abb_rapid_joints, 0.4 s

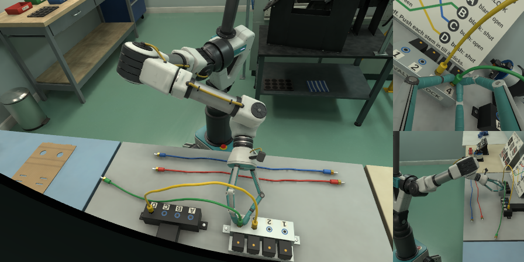R joints -11 124 18 120 -133 78 14, 628 -531 64, 56 -69 -46, -73 -67 11, 6, tips 0 -15 198, 3 7 196, -4 5 197. Torso joints 164. Base. Camera 814 -771 712, -58 42 -70, 65 76 -8
MoveAbsJ [-10.7,124.0,18.0,119.9,-133.2,78.3,14.0], vmax, fine, tool0;
g_MoveTo 6.4;
Set_thumb [0.0,-15.1,198.1];
Set_index [2.7,6.6,195.6];
Set_middle [-3.9,5.2,197.1];
Set_torso [164.1];
Set_base [0.0,0.0,0.0];

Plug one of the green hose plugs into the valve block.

MoveAbsJ [-9.8,124.0,17.7,119.7,-131.9,78.1,12.7], vmax, fine, tool0;
g_MoveTo 42.3;
Set_thumb [0.0,20.0,182.9];
Set_index [-25.7,-14.8,177.6];
Set_middle [28.8,-16.8,176.2];
Set_base [0.3,-0.1,0.0];
